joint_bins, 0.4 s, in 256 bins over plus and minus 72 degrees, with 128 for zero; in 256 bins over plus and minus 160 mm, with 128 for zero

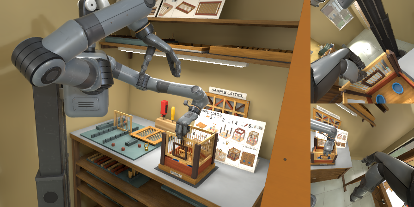R joints 99 138 -52 139 -58 82 -149, 301 -241 1441, 0 0 -100, 100 0 0, 96, tips 17 -13 122, 29 106 123, 6 107 125, -18 107 121. L joints 58 31 -55 77 106 -95 -92, 506 33 1062, -8 -5 -100, 82 57 -9, 0, tips 17 -38 123, 24 -55 125, 6 -54 125, -13 -36 61. Torso joints 857. Camera 94 -1092 1588, 22 93 -29, 98 -21 6

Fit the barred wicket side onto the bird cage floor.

128 128 128 128 128 128 128 255 128 128 128 128 128 128 128 128 128 128 128 128 127 126 127 125 127 129 126 0 128 128 128 128 128 128 128 128 128 128 128 128 128
